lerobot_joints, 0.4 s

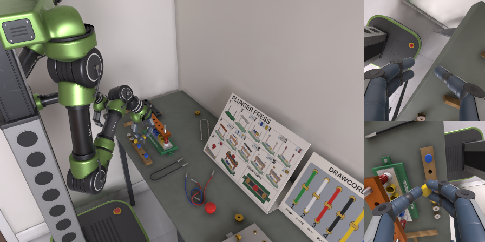R joints -44 -20 141 -29 -92 -139, 307 -73 893, 0 0 -100, -100 9 0, 7, tips 0 -11 144, 12 12 146, -12 13 146. L joints -1 -51 141 -20 -54 -148, 217 248 810, 0 0 -100, 91 41 0, 33, tips 0 26 146, 12 -25 146, -12 -25 146. Torso joints 594. Base. Camera -43 -1072 1679, 39 72 -57, 87 -50 -4
{"right_j1.pos": -44.4, "right_j2.pos": -20.0, "right_j3.pos": 141.3, "right_j4.pos": -29.3, "right_j5.pos": -92.3, "right_j6.pos": -139.2, "right_grip.pos": 5, "right_thumb_x.pos": 0.0, "right_thumb_y.pos": -11.5, "right_thumb_z.pos": 143.8, "right_index_x.pos": 11.5, "right_index_y.pos": 11.6, "right_index_z.pos": 145.6, "right_middle_x.pos": -11.5, "right_middle_y.pos": 12.8, "right_middle_z.pos": 145.9, "left_j1.pos": -1.3, "left_j2.pos": -51.3, "left_j3.pos": 141.1, "left_j4.pos": -19.9, "left_j5.pos": -54.3, "left_j6.pos": -148.3, "left_grip.pos": 26, "left_thumb_x.pos": 0.0, "left_thumb_y.pos": 25.7, "left_thumb_z.pos": 145.6, "left_index_x.pos": 11.5, "left_index_y.pos": -24.6, "left_index_z.pos": 146.2, "left_middle_x.pos": -11.5, "left_middle_y.pos": -24.5, "left_middle_z.pos": 146.2, "t1.pos": 594.0, "forward.pos": 0.0, "left.pos": 0.0, "turn_left.pos": 0.0}

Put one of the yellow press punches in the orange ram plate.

{"right_j1.pos": -34.9, "right_j2.pos": -3.8, "right_j3.pos": 137.8, "right_j4.pos": -22.7, "right_j5.pos": -98.7, "right_j6.pos": -154.9, "right_grip.pos": 0, "right_thumb_x.pos": 0.0, "right_thumb_y.pos": 0.9, "right_thumb_z.pos": 138.0, "right_index_x.pos": 11.5, "right_index_y.pos": 2.0, "right_index_z.pos": 141.9, "right_middle_x.pos": -11.5, "right_middle_y.pos": 1.5, "right_middle_z.pos": 141.5, "left_j1.pos": -1.4, "left_j2.pos": -51.4, "left_j3.pos": 141.2, "left_j4.pos": -20.0, "left_j5.pos": -54.3, "left_j6.pos": -148.2, "left_grip.pos": 26, "left_thumb_x.pos": 0.0, "left_thumb_y.pos": 25.7, "left_thumb_z.pos": 145.6, "left_index_x.pos": 11.5, "left_index_y.pos": -24.7, "left_index_z.pos": 146.1, "left_middle_x.pos": -11.5, "left_middle_y.pos": -24.6, "left_middle_z.pos": 146.2, "t1.pos": 594.0, "forward.pos": 0.1, "left.pos": 0.0, "turn_left.pos": 0.0}
